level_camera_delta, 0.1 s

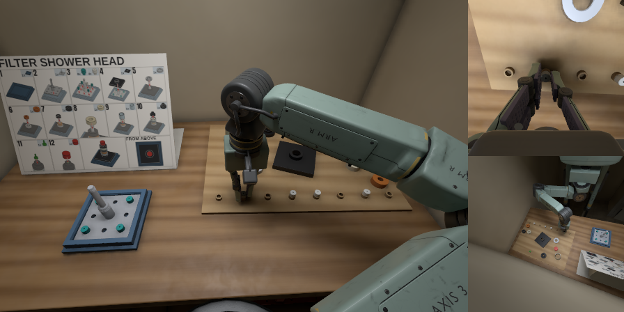R 23 424 331, 0 100 0, 100 0 6, 14. Base. Head -3 43. Camera 465, 0 69 73, 100 0 0

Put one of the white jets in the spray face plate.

R500500500500500500496
